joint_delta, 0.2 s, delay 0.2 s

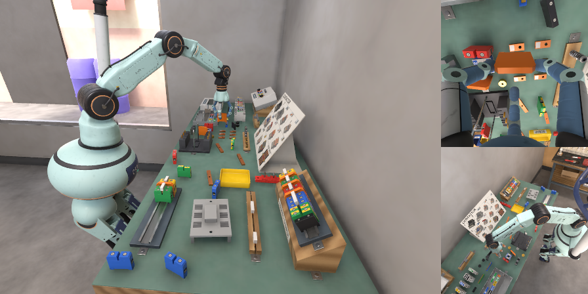R joints -38 45 68 -5 60 85, 486 384 933, 1 1 -100, 70 -71 0, 58, tips 0 -40 146, 35 21 147, -27 16 145. Torso joints 272. Base. Camera 369 -856 1328, 8 90 -44, 100 -8 1

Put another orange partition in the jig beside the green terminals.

R555337719509442432475t500515496i484486495m510494497
